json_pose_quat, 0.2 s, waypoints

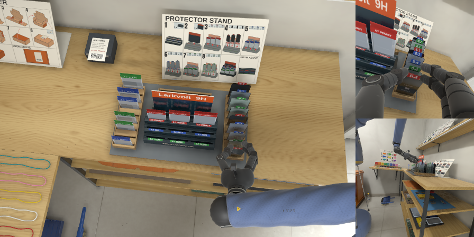R 761 -315 1021, 89 -23 -40, -13 -96 26, 29, tips 0 -27 176, 15 24 177, -15 24 178. Base. Camera 447 -66 2200, 36 -3 -93, -10 -100 0
{"arm": {"position": [0.761, -0.315, 1.021], "rotation": [0.146, 0.838, 0.014, 0.526], "gripper": 0.029, "thumb": [0.000, -0.027, 0.176], "index": [0.015, 0.024, 0.177], "middle": [-0.015, 0.024, 0.178]}, "base": [0.000, 0.000, 0.000]}

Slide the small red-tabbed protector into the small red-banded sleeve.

{"arm": {"position": [0.760, -0.315, 1.046], "rotation": [0.145, 0.838, 0.015, 0.526], "gripper": 0.026, "thumb": [0.000, -0.025, 0.175], "index": [0.015, 0.024, 0.178], "middle": [-0.015, 0.022, 0.177]}}
